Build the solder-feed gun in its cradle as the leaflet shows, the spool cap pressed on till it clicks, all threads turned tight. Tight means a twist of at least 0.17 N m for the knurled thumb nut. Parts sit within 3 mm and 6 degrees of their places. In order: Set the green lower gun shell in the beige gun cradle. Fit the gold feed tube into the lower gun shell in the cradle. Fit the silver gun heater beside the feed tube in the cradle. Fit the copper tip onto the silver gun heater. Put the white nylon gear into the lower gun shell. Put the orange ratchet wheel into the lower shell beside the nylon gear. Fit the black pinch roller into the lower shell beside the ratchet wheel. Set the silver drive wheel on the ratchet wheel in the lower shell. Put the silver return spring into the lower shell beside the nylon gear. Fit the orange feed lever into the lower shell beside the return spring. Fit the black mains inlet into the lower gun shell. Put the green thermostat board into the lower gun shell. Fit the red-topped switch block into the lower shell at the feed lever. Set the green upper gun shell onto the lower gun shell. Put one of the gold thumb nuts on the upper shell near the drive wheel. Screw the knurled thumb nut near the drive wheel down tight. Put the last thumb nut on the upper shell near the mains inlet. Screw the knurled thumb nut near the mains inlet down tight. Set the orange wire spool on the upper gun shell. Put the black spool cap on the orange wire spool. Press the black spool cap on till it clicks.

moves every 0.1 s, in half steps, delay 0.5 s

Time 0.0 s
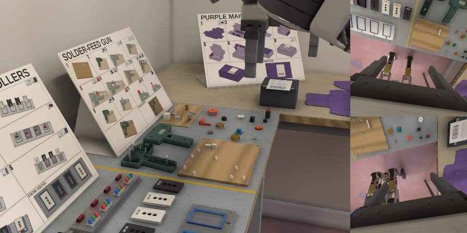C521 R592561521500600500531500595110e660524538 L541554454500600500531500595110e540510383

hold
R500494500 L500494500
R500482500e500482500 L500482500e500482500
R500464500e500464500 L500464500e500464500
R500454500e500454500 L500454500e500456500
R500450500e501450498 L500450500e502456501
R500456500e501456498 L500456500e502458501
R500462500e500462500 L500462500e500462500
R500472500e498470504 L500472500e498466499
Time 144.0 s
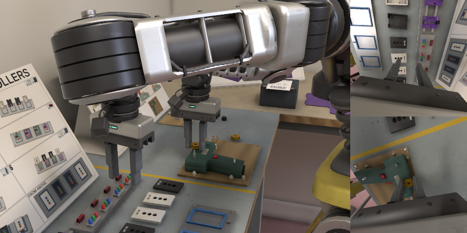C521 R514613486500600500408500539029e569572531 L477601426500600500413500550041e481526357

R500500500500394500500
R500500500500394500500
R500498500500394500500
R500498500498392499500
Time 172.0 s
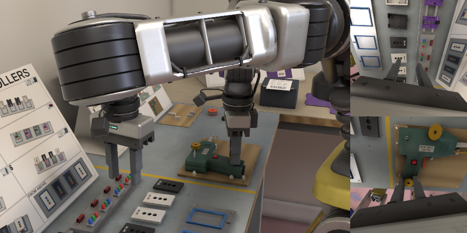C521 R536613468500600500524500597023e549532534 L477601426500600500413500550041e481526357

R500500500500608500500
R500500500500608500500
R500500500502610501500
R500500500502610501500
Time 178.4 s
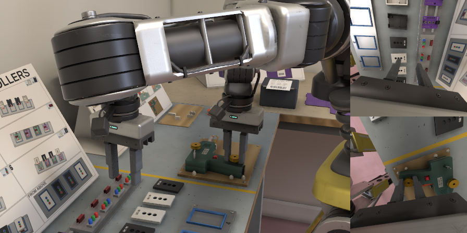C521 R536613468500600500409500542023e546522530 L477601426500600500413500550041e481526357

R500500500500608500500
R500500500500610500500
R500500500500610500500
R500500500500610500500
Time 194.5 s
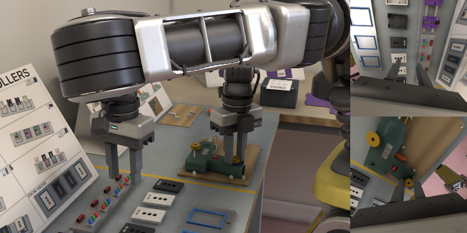C521 R536613468500600500596500528022e552538536 L477601426500600500413500550041e481526357

R498500499501608503500
R499500497501610503500
R498500499500610500500
R498498499500610500500
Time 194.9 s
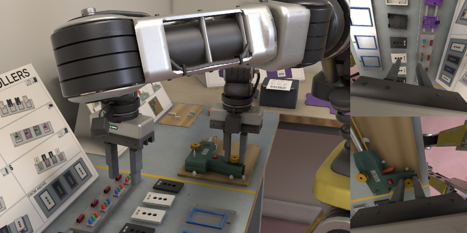C521 R536613469501600500585500447022e554544537 L477601426500600500413500550041e481526357

R498500499499610502500
R498500499501610503500e515530496
R499500502500610500500
R500500500500610500500
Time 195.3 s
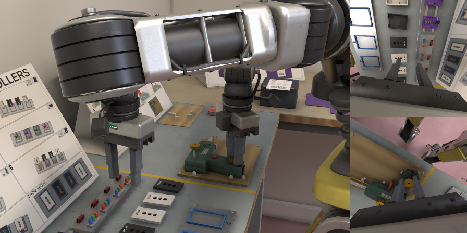C521 R536613468501600500518500402022e558552537 L477601426500600500413500550041e481526357

R500500500500612500500
R500500500500610500500
R500500500500602500500
R500500500500566500500
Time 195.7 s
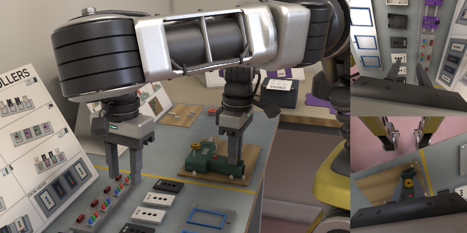C521 R536613468500600500440500420023e561559536 L477601426500600500413500550041e481525357

hold
hold
hold
R500500500500502500510
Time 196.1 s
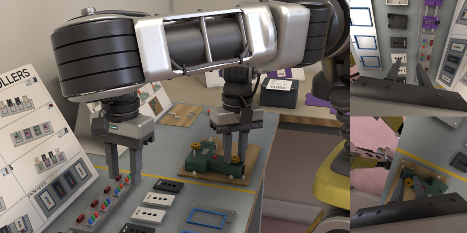C521 R536613468500600500401500488023e566568533 L477601426500600500413500550041e481525357

R500500500500502500508
hold
hold
hold
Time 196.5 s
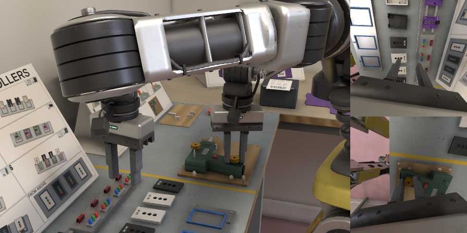C521 R536613468500600500400500498022e567569533 L477601426500600500413500550041e481525357

hold
R500480509500498500500
R499464526
R497470563500498500500
R497486596500496500517
R496494608500494500500
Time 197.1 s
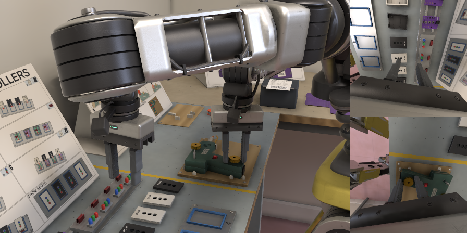C521 R536613468500600500400500499030e567569533 L477601426500600500413500550041e481525357

R496498608500494500500
R496498608500494500500
R495500610e565460546
R495502610500496500500
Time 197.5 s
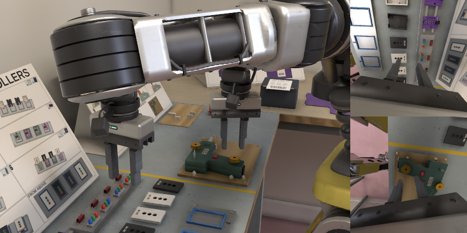C521 R535607481500600500400500497046e573564542 L477601426500600500413500550041e481525357

R496504608500494500500
R496506608502494501500
R495506610502494501500
R495508610
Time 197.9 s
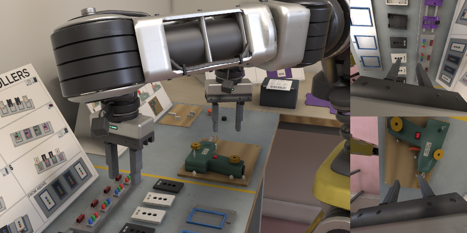C521 R534607506500600500400500493047e588556554 L477601426500600500413500550041e481526357

R496510608500496500500
R496510608500494500500
R496514608502494501500
R497520607502494501500
